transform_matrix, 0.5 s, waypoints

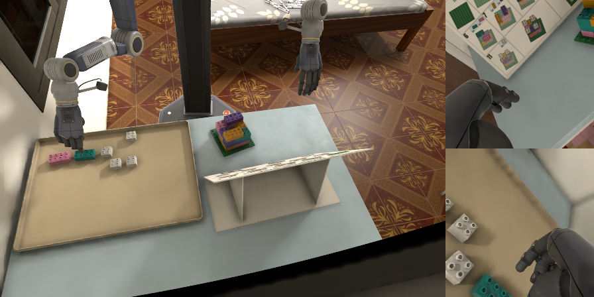R 554 -341 84, 4 -17 -99, 98 21 1, 22, tips 15 21 125, 15 73 125, 6 44 74, -10 40 66, -21 39 60. L 303 411 132, 0 0 -100, -100 0 0, 96, tips 15 12 123, 21 -106 124, 4 -106 125, -12 -107 122, -28 -104 102. Base. Camera 1063 81 836, -55 4 -84, 2 100 4
right matrix: -0.210 0.977 0.044 0.554 0.962 0.215 -0.167 -0.341 -0.172 0.007 -0.985 0.084; gripper: 0.022; thumb: 0.015 0.021 0.125; index: 0.015 0.073 0.125; middle: 0.006 0.044 0.074; ring: -0.010 0.040 0.066; little: -0.021 0.039 0.060
left matrix: 0.001 -1.000 -0.004 0.303 -1.000 -0.001 0.001 0.411 -0.001 0.004 -1.000 0.132; gripper: 0.096; thumb: 0.015 0.012 0.123; index: 0.021 -0.106 0.124; middle: 0.004 -0.106 0.125; ring: -0.012 -0.107 0.122; little: -0.028 -0.104 0.102
base: 0.000 0.000 0.000

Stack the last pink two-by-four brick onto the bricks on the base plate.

right matrix: -0.192 0.980 0.043 0.564 0.960 0.197 -0.200 -0.426 -0.204 0.002 -0.979 0.057; thumb: 0.015 0.021 0.124; index: 0.016 0.072 0.125; ring: -0.010 0.040 0.065; little: -0.021 0.039 0.059
left matrix: 0.001 -1.000 -0.004 0.303 -1.000 -0.001 0.003 0.410 -0.003 0.004 -1.000 0.132; ring: -0.013 -0.107 0.122
